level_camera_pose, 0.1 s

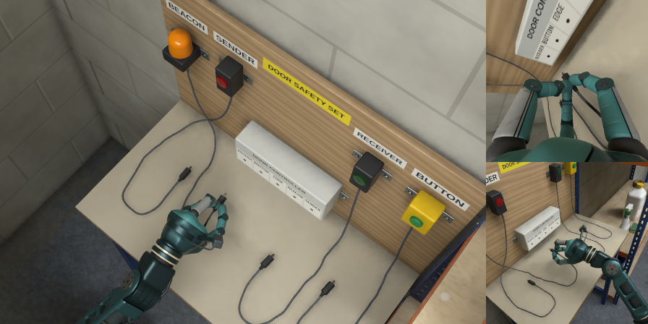R -72 1259 478, 54 45 71, -23 89 -39, 1, tips 0 1 143, 11 6 150, -11 6 150. Camera 1363, -1 91 42, 100 1 0
R482815369554545571477589461001t500500500i500500500m500500500

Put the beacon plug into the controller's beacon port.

R493808365557545569477589461015t500504497i471483476m530484475
